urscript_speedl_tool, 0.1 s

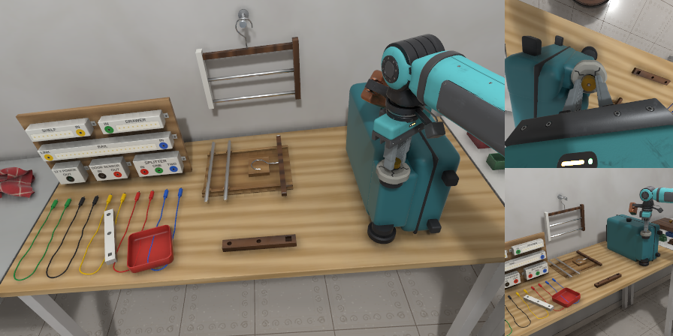R 245 526 582, 1 100 0, -85 0 -53, 24. Camera 1570, -8 66 75, 99 12 0

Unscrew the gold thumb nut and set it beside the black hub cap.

speedl(in_tool([0.000, 0.000, 0.000, 0.01, -0.01, -1.94]), a=5)
rq_move(255)
